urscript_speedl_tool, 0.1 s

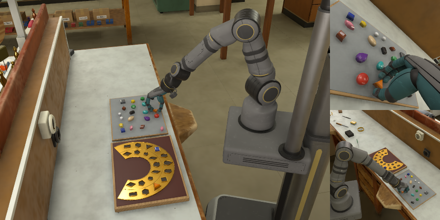R -61 795 1148, 0 100 0, -96 0 27, 21, tips 13 23 105, 20 56 105, 6 56 105. Base. Camera 808, -1 57 82, 100 3 0

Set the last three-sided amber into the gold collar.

speedl(in_tool([0.000, 0.000, 0.000, 0.00, 0.00, 0.00]), a=5)
rq_move(187)
set_thumb([0.000, 0.000, 0.000])
set_index([0.000, 0.000, 0.000])
set_middle([0.000, 0.000, 0.000])
set_base([0.000, 0.000, 0.00])
